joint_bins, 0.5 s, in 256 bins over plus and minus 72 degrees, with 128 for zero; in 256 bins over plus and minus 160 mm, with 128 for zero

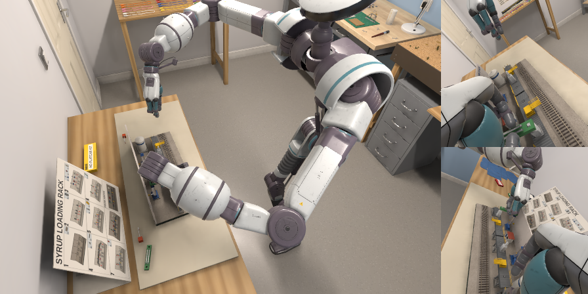R joints 102 66 -95 106 106 -51 -32, 641 -261 1083, 0 0 -100, 42 91 0, 10, tips 22 36 153, 23 80 155, 8 55 92. L joints 64 32 -47 92 81 -80 -42, 695 65 999, 0 1 -100, -8 100 1, 2, tips 23 -42 134, 27 -73 135, 8 -55 79. Torso joints 542. Base. Camera 686 809 1958, -21 -64 -74, -95 31 -1

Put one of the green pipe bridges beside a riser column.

128 128 128 128 128 128 128 22 128 128 128 128 128 128 128 128 128 128 128 128 128 128 128 128 0 128 128 128 128 128 128 128 128 128 128 128 128 128
